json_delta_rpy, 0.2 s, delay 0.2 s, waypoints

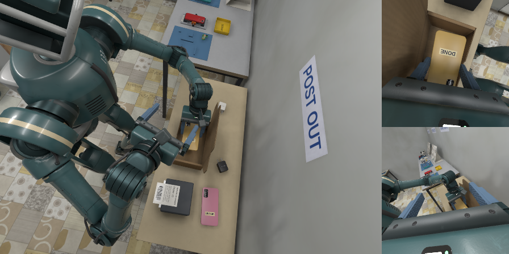R 386 -95 399, 25 92 -30, 96 -28 -5, 110. L 450 16 110, 3 -34 -94, -100 -7 0, 69. Base. Camera 419 -342 862, 3 45 -89, 97 20 13

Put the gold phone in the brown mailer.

{"right": {"position": {"x": -0.2, "y": 0.0, "z": 0.1}}, "left": {"position": {"x": 4.2, "y": -6.5, "z": -8.1}, "rotation": {"roll": -0.3, "pitch": -0.5, "yaw": -3.3}, "grip": 0.55}, "base": {"forward": -0.2, "left": -0.1, "turn_left": 0.0}}
